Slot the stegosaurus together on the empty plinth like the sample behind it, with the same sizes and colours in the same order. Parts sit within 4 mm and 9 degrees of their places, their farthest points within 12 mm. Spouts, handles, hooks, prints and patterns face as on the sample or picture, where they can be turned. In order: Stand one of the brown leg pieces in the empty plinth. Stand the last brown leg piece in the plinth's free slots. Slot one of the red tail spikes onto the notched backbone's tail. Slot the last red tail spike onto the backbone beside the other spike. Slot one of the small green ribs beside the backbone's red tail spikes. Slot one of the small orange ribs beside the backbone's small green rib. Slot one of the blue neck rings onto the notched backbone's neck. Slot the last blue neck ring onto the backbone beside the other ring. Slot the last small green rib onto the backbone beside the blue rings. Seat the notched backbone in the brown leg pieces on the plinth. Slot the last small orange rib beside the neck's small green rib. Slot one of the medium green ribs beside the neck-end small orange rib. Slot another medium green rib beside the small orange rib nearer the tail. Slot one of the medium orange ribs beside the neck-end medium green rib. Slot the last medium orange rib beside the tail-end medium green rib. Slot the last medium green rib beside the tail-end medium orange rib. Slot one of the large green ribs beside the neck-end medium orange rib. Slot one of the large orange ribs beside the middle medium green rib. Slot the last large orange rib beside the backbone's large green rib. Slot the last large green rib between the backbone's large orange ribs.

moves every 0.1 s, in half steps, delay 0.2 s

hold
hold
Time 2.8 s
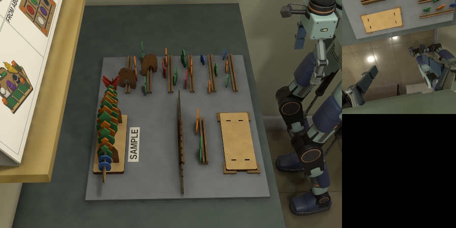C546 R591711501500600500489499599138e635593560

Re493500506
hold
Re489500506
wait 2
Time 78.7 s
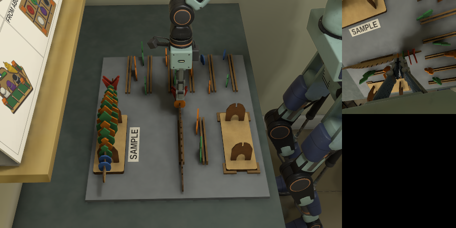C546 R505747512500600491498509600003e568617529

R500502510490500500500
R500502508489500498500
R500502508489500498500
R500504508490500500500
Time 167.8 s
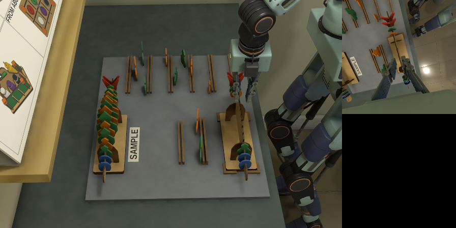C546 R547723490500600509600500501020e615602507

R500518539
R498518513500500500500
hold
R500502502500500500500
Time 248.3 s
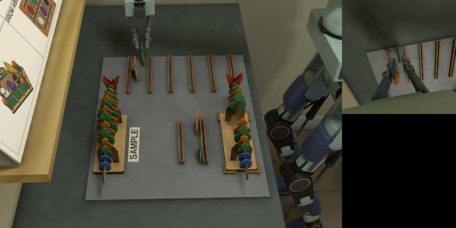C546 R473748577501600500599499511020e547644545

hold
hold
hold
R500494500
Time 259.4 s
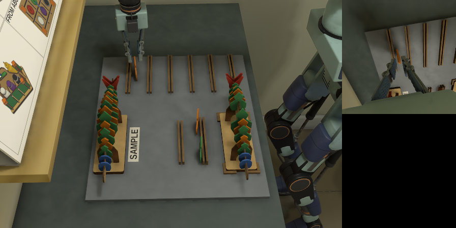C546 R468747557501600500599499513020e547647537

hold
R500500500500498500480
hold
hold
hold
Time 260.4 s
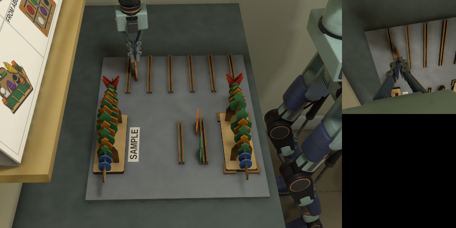C546 R468747557501600500599499514003e547647537

R511428492500488500500
R521416482500478500500
R535416471500470498500
R549424460500464498500e549432470
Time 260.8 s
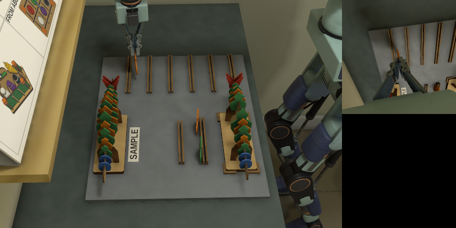C546 R469735556500600500598500520003e551637535

R561436449500462498500e558430466
R568450441502462498500
R571460439501462496500
R573470438499464496500
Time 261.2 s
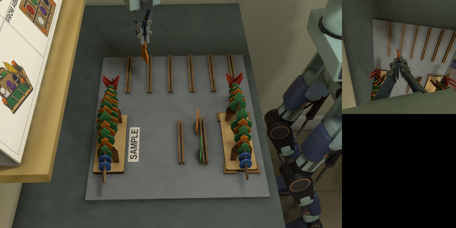C546 R480720546500600500589500546003e564622529

R575476436500464498500
R575478436500462498500
R575478436500462498500
R575480436500464498500
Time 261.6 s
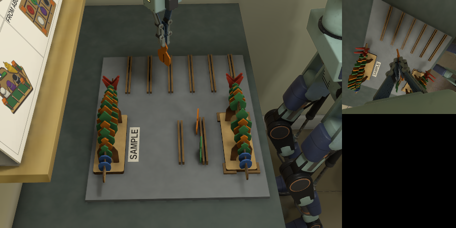C546 R497713533501600500572499569003e579609526

R576478434499464496500
R574478434499464496500
R574478434500464498500
R577480436500464498500
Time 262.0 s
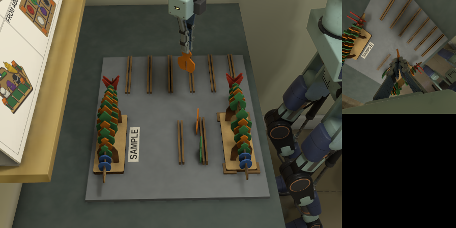C546 R513708518502600500550499587003e593601526

R578482433500462498500
R574488434500462498500
R576496434500464498500
R571512439500466498500
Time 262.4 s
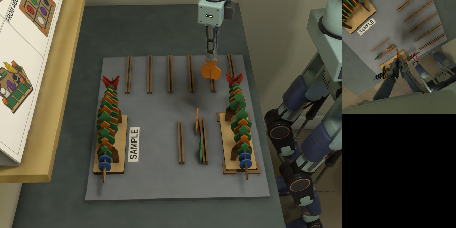C546 R530704504502600501524499597003e605595529

R559532449500472498500
R542542463500480498500
R521540482500490498500
R505526495
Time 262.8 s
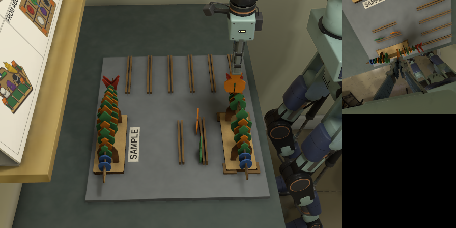C546 R544709492502600502500498600003e608595528

R500512500
R500502502
hold
hold
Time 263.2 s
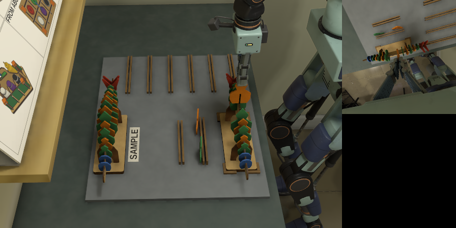C546 R546713491503600502497498600003e607595527

R500502500
R502506500498500500500
R502510500
R500510502
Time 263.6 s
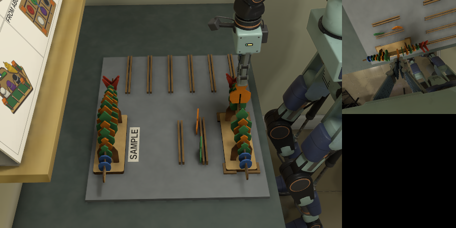C546 R546714491503600501498499600003e607595527

R500512502
R500512500
R502512500
R502512500
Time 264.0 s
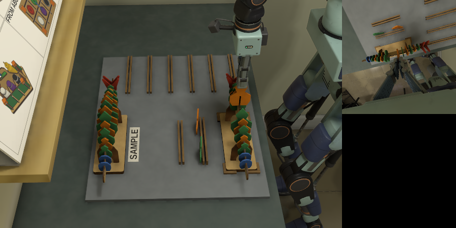C546 R546716491503600501497499600003e607596526

R502512500
R500512500
R500512500
R500512500
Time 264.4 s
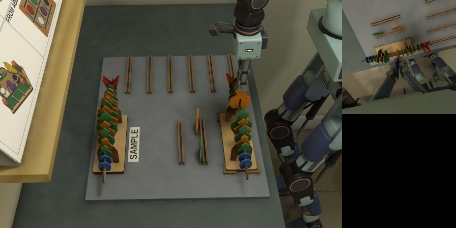C546 R546719491503600501497499600003e606596525

R500512500
R500512500
R500512500
R500512500
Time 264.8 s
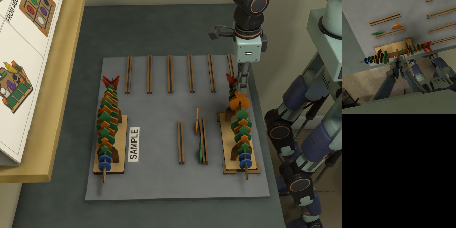C546 R546721491503600501497499600003e605597524

R500512502
R500512502
R500512500e500504488
R500512500
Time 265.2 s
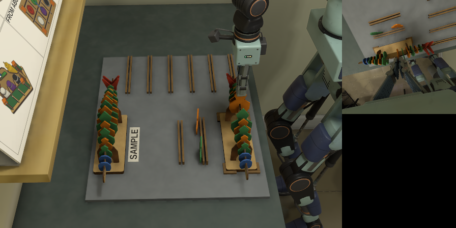C546 R546724491503600501497500600003e604598523

R500512500
R500516500
R500520500
R502524500
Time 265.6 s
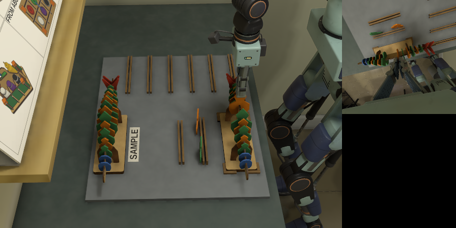C546 R546725491502600500497500600003e604598522

R502524500
R500516500
R500506502
R500504502
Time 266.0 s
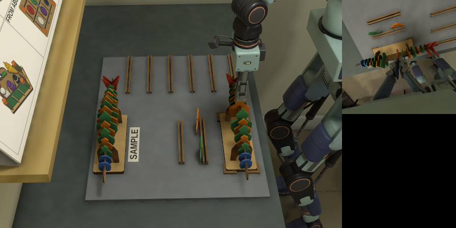C546 R546728491503600500498500600003e602599520

R500500502
R500498502
R500496500
hold
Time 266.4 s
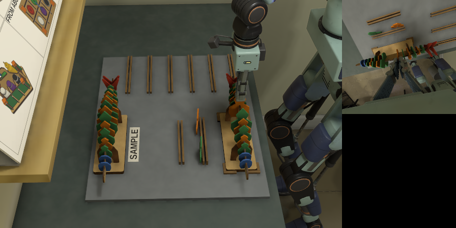C546 R546728491503600500497500600003e602599521

hold
hold
R500498500500500500510
R500498500500500500503
R500492500
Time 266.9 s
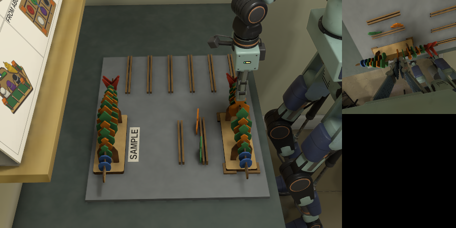C546 R546728491503600501497499600003e603599521

R500478500
R496468501500496500500
R490464502500488500500
R483472506500478500500
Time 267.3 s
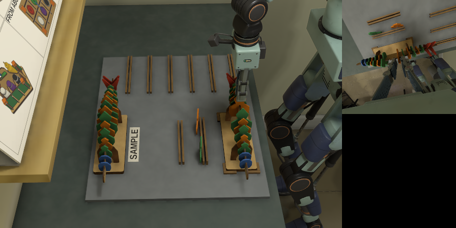C546 R546724491503600501497499600013e604598523

R475488505500468500500
R471502506500464500500
R469508506500462500500
R471510506500462502500
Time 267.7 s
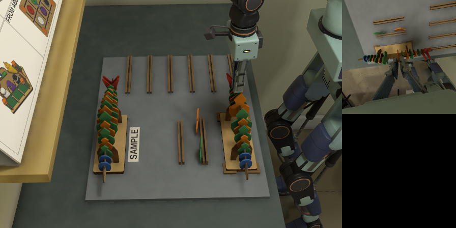C546 R542720492503600501478500598008e602598524

R473510506498462502500
R473512506498462500500
R471512506500462500500
R470512504500462502500
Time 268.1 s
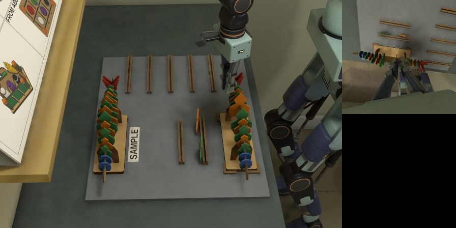C546 R536722493502600501451500587008e597600523

R473514506498464502500
R473514506498464502500
R473514506500462500500
R475516505500462500500
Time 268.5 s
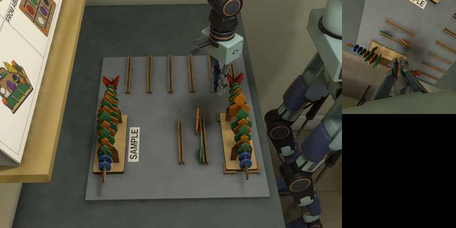C546 R529725494501600501429500570008e592602523

R475516505498464502500
R475516505498462502500
R475516505500462502500
R476520505500462500500
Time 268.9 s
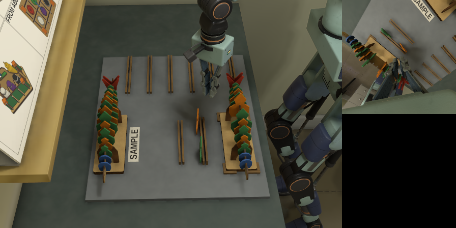C546 R524728495500600501412500547008e586605524

R478522504498464500500
R482524504498468502500
R488526502500476502500e485512495
R494520501500486500500e491510494
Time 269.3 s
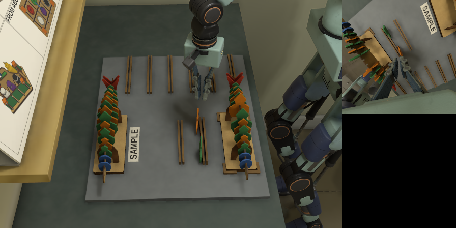C546 R518732496500600500402500520008e580608525

R498510500500494500500
hold
hold
hold
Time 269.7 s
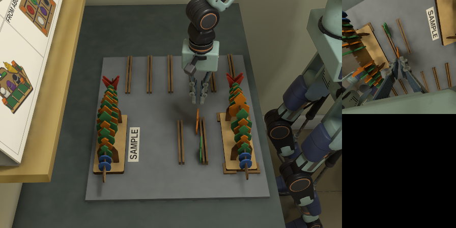C546 R517736496500600500401500511008e579610524

R500510500500500500512
R502522500
R502540500
R502548498
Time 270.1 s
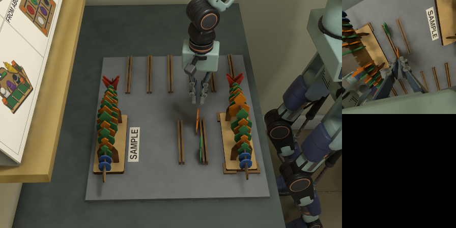C546 R517737496500600500401500511010e578611524

R500542500
R500530500
R500514500
hold
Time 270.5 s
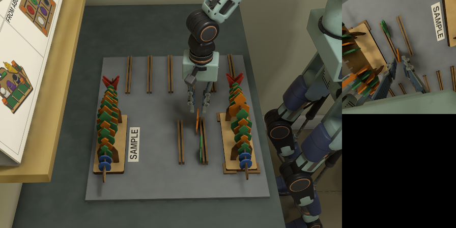C546 R518746496500600500401500511020e574615522

hold
hold
R500500500500500500480
hold
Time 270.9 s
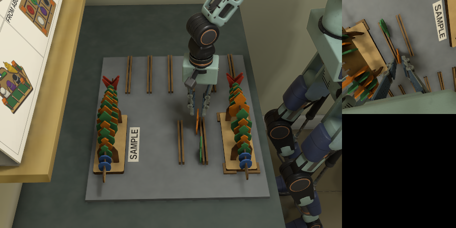C546 R518747496500600500401500511020e574615522

hold
hold
hold
hold
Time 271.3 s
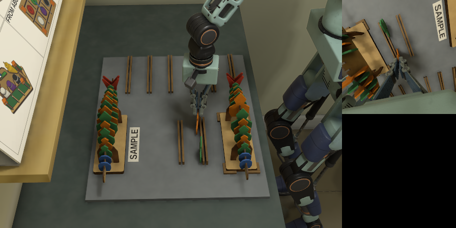C546 R518747496500600500401500511003e574615522

R500498500
R500484500
R500468500500502500500
R500452500500514500500
R500440500500526500500
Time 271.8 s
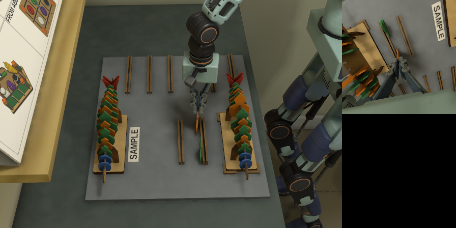C546 R518744496500600500401500511003e576613523

R502436500500532498500
R504438497500536498500
R505442497502538498500
R509442494502538498500
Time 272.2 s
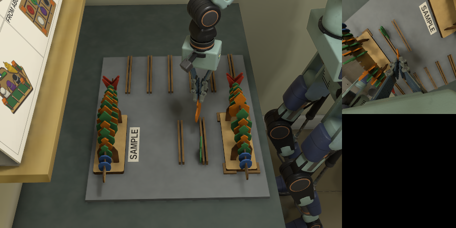C546 R518731496500600500406500534003e582608524

R511442494500538500500
R513444493500538500500
R518446490502538498500
R522448487502536498500
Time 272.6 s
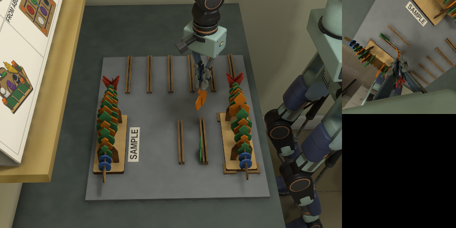C546 R520718495500600500420500560003e589603525

R530452486500536500500
R535456483500538500500
R541466480500538498500
R546474476502538498500
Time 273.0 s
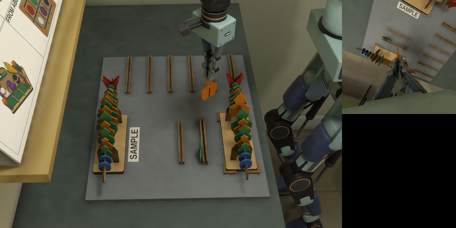C546 R527707492500600500440500580003e597599526

R548482476502538498500
R552488473500538498500
R552500473500538498500
R550512476500538498500
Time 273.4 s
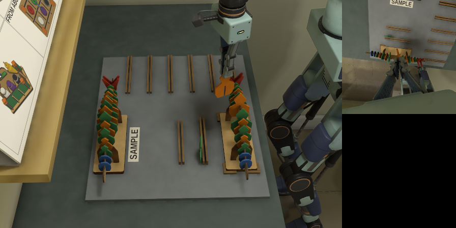C546 R537703486501600501465500594003e604596527

R541530480500538498500
R527542484500534498500e506504478
R514544491500522500500
R507536496500510500500
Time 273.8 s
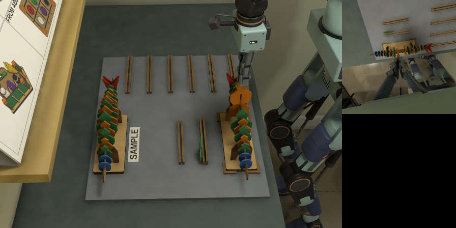C546 R546708482502600500493500600003e608596525

R502520502
hold
R500500500500500500500
hold
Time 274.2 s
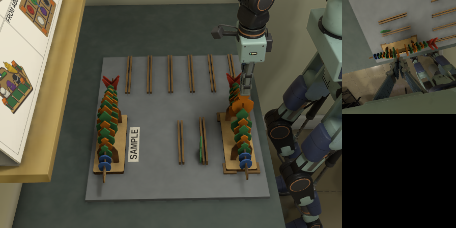C546 R547713482502600500497500600003e607597523

hold
R497502496502500500500
R497504495
R499504496502502502500
hold
R500500500500500500500
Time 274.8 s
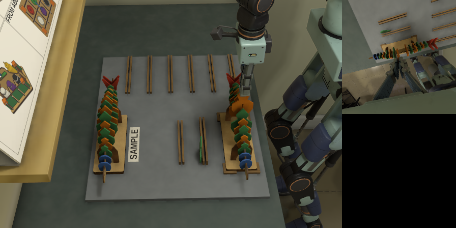C546 R547714481502600501498499600003e606597522

hold
R500500500
hold
R500502500
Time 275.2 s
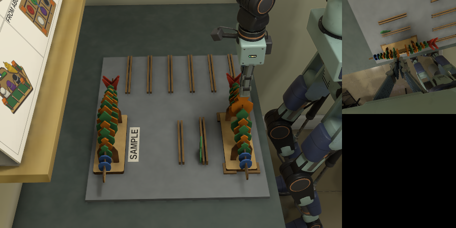C546 R547714481502600502498498600003e606597522

R498506500
R498508500
R500510500
R500510500
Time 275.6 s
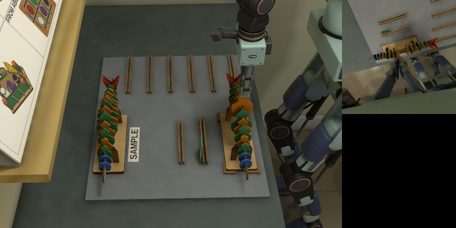C546 R546715481502600502498498600003e606598521

R500512500
R500512500
R500512500
R500510500
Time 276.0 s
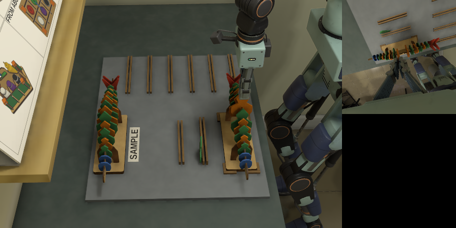C546 R546717481502600502498498600003e605598520

R500512500
R500514500
R500512500
R500512500
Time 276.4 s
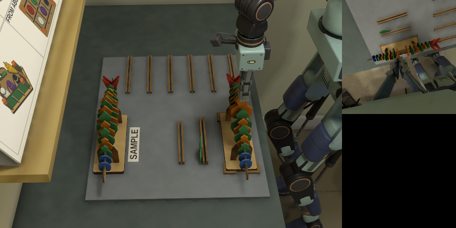C546 R547719481502600502498498600003e604599520

R500512500
R500512500
R500512500
R500512500
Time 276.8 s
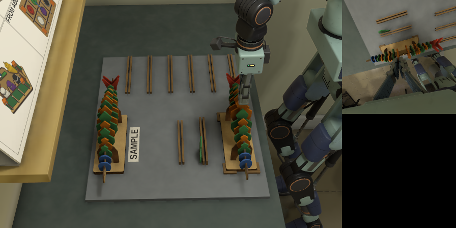C546 R547722481502600502498498600003e603599519

R500510500
R500510500
R500512500
R500512500
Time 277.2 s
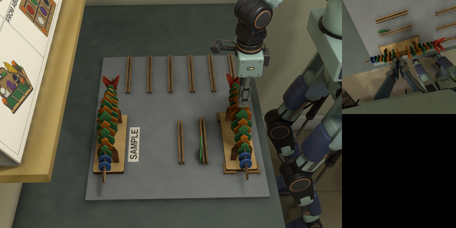C546 R547724481502600502498498600003e603600518

R500512500
R500512500
R500512500
R500512500
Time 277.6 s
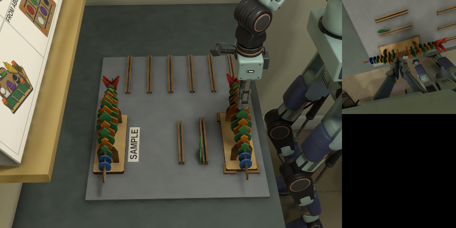C546 R547727481502600502498498600003e602601517

R500514500
R500512500
R500508502
R500504502
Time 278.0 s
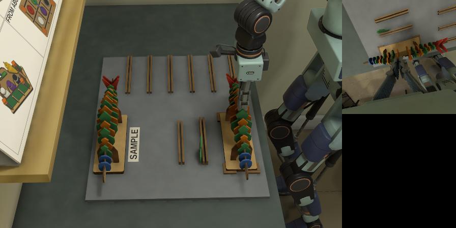C546 R547727481502600501498499600003e601601517

R500502500
hold
hold
R502500500500500500510
R500498500500500500503
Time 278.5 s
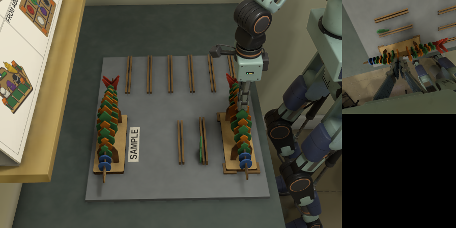C546 R547727481502600502498498600003e602601517

R500486500
R500472500
R493464497500508500500
R487466495500520500500
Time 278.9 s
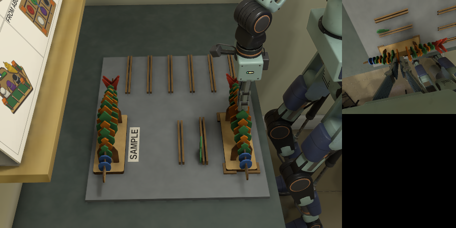C546 R547725481502600502498499600008e603600518

R480480492500530500500
R475494489500534500500
R473504489500536500500
R473508489500538500500
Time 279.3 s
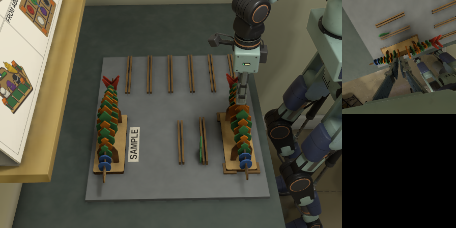C546 R543719480502600501515499599008e603600517

R475508489500538500500
R476510491500538502500
R476510491500538502500
R476512491500538500500
